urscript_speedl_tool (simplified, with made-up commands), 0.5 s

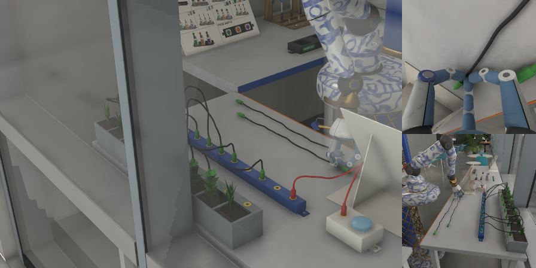R 371 1011 1653, -11 95 -31, 78 27 56, 3, tips 0 -16 134, 9 3 130, -3 1 134. Base. Camera 1013, -2 47 88, 100 5 0

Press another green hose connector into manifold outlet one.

speedl(in_tool([-0.007, -0.012, -0.036, 0.00, 0.00, 0.00]), a=5)
rq_move(255)
set_thumb([0.000, 0.000, 0.000])
set_index([-0.010, -0.007, 0.000])
set_middle([0.000, 0.000, 0.000])
set_base([0.001, 0.000, 0.000])
